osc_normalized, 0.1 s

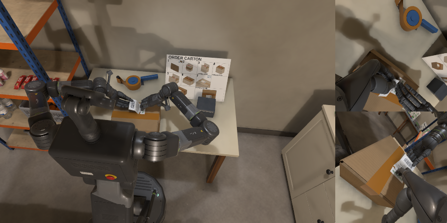R 412 -153 938, 15 -8 -99, -12 99 -10, 96, tips 15 -36 106, 21 130 107, 4 131 107, -13 131 104, -31 125 83. L 427 0 982, 0 -91 -41, -28 -39 87, 0, tips 15 -41 124, 21 -52 126, 4 -51 125, -12 -48 121, -28 -49 109. Base. Camera -364 -320 2047, 57 7 -82, 12 -99 0

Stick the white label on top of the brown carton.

[0.000, 0.000, 0.000, 0.000, 0.000, 0.000, -1.00, 0.000, 0.000, 0.000, 0.000, 0.000, 0.000, 0.000, 0.000, 0.000, 0.000, 0.000, 0.000, 0.000, 0.000, 0.000, 0.000, 0.000, 0.000, 0.000, 0.000, 0.000, 1.00, 0.000, 0.000, 0.000, 0.000, 0.000, 0.000, 0.000, 0.000, 0.000, 0.000, 0.000, 0.000, 0.000, 0.000, 0.000, 0.000, 0.000, 0.000]
